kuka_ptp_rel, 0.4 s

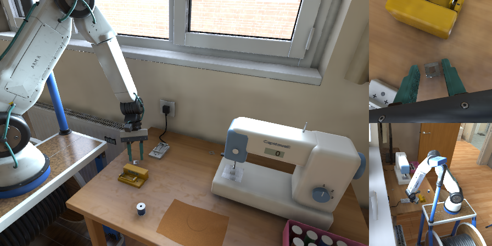R joints -68 33 130 -39 41 157, 463 287 25, 28 -39 -88, -82 -58 0, 36. Camera 916 -306 611, -32 81 -49, 92 39 4

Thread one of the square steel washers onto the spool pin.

PTP_REL {A1 0.02, A2 1.33, A3 -0.24, A4 -0.82, A5 -0.85, A6 1.05}
